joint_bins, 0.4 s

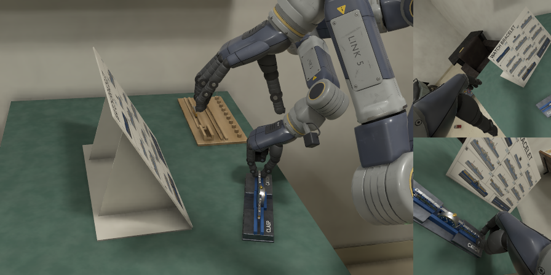R joints 10 68 -111 103 24 -92 99, 411 -8 39, 7 -17 -98, 100 4 6, 0, tips 15 39 125, 17 56 126, 6 44 67, -10 42 59, -22 40 53. L joints 60 71 -35 111 63 -115 23, 437 322 341, 0 0 -100, -100 0 0, 96, tips 15 12 123, 21 -106 124, 4 -106 125, -13 -107 122, -28 -104 102. Torso joints 588. Base. Camera 370 1132 676, 13 -89 -44, -99 -16 3

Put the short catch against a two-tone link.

128 128 128 128 128 128 128 6 128 123 128 127 133 128 128 128 128 128 128 128 128 128 128 128 128 128 128 128 128 128 255 128 128 128 128 128 128 128 128 128 128 128 128 128 128 128 128 128 128 128
